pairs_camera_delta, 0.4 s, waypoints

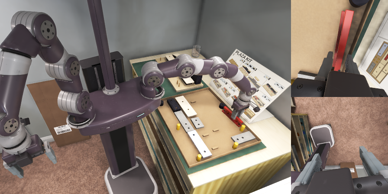R -368 234 603, 2 75 66, -88 33 -34, 94. L 582 122 1138, 3 75 66, 92 -28 28, 33. Base. Camera 919, -2 -75 -66

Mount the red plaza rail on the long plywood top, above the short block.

R: position x=+0 y=+0 z=+0 | L: position x=+0 y=+2 z=+1 rotation rx=+0.0 ry=+0.1 rz=-0.1
